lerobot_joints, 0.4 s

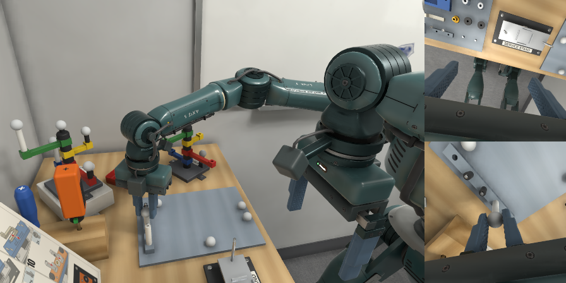R joints 96 24 -106 51 -77 82 145, 619 -224 90, 1 0 -100, -87 49 -1, 22. L joints 117 27 -92 98 -65 97 -108, 413 78 272, 0 0 -100, 0 -100 0, 110. Torso joints 332. Base. Camera 645 306 555, -28 -84 -47, -96 29 5
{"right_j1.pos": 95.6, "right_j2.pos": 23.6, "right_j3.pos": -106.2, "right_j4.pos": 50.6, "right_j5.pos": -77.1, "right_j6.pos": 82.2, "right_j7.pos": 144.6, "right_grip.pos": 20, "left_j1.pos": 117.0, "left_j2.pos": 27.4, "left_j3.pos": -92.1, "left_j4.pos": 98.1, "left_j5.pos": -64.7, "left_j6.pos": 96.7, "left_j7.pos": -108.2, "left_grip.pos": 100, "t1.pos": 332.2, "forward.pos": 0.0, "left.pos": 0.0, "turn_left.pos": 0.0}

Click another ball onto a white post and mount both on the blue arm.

{"right_j1.pos": 96.3, "right_j2.pos": 23.8, "right_j3.pos": -106.1, "right_j4.pos": 51.0, "right_j5.pos": -76.9, "right_j6.pos": 83.2, "right_j7.pos": 144.9, "right_grip.pos": 0, "left_j1.pos": 117.1, "left_j2.pos": 27.5, "left_j3.pos": -92.0, "left_j4.pos": 98.2, "left_j5.pos": -64.6, "left_j6.pos": 96.8, "left_j7.pos": -108.2, "left_grip.pos": 100, "t1.pos": 331.5, "forward.pos": -0.1, "left.pos": 0.0, "turn_left.pos": 0.0}
